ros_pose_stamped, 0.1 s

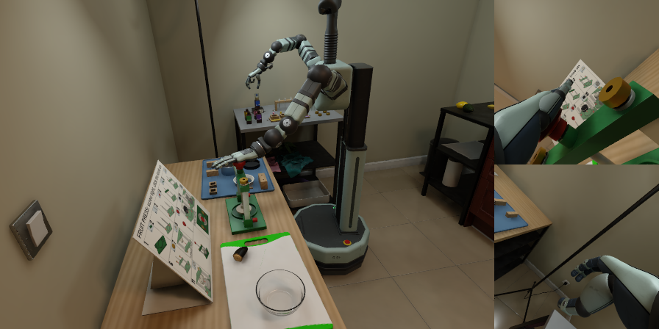R 465 -237 1153, 6 10 -99, 98 16 7, 40, tips 12 13 104, 20 66 105, 6 66 105, -8 34 55. L 523 667 1027, 43 22 -88, -78 -41 -48, 25, tips 48 -87 62, 22 -121 81, 4 -128 85, -15 -121 82. Base. Camera 382 1584 1529, 8 -89 -45, -100 -5 -7
right_pose: {position: {x: 0.4652, y: -0.2372, z: 1.1531}, orientation: {x: -0.645, y: -0.762, z: -0.056, w: 0.011}}
right_gripper: {position: 0.0401}
right_thumb: {thumb_x: 0.0124, thumb_y: 0.0131, thumb_z: 0.1042}
right_index: {index_x: 0.0199, index_y: 0.0659, index_z: 0.1053}
right_middle: {middle_x: 0.0057, middle_y: 0.0657, middle_z: 0.1048}
right_ring: {ring_x: -0.0082, ring_y: 0.0339, ring_z: 0.0555}
left_pose: {position: {x: 0.5228, y: 0.6671, z: 1.0274}, orientation: {x: -0.828, y: 0.503, z: -0.131, w: 0.211}}
left_gripper: {position: 0.0254}
left_thumb: {thumb_x: 0.0483, thumb_y: -0.0866, thumb_z: 0.0625}
left_index: {index_x: 0.0223, index_y: -0.1208, index_z: 0.0814}
left_middle: {middle_x: 0.0038, middle_y: -0.1285, middle_z: 0.0855}
left_ring: {ring_x: -0.0147, ring_y: -0.1215, ring_z: 0.0819}
base: {forward: 0.0000, left: 0.0000, turn_left: 0.000}

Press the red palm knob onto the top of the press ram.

right_pose: {position: {x: 0.4659, y: -0.2363, z: 1.1531}, orientation: {x: -0.645, y: -0.762, z: -0.055, w: 0.011}}
right_gripper: {position: 0.0397}
right_thumb: {thumb_x: 0.0124, thumb_y: 0.0133, thumb_z: 0.1042}
right_index: {index_x: 0.0197, index_y: 0.0664, index_z: 0.1053}
right_middle: {middle_x: 0.0057, middle_y: 0.0663, middle_z: 0.1053}
right_ring: {ring_x: -0.0082, ring_y: 0.0339, ring_z: 0.0556}
left_pose: {position: {x: 0.5200, y: 0.6696, z: 1.0143}, orientation: {x: -0.829, y: 0.502, z: -0.130, w: 0.209}}
left_gripper: {position: 0.0246}
left_thumb: {thumb_x: 0.0461, thumb_y: -0.0877, thumb_z: 0.0624}
left_index: {index_x: 0.0226, index_y: -0.1209, index_z: 0.0815}
left_middle: {middle_x: 0.0039, middle_y: -0.1285, middle_z: 0.0855}
left_ring: {ring_x: -0.0146, ring_y: -0.1214, ring_z: 0.0822}
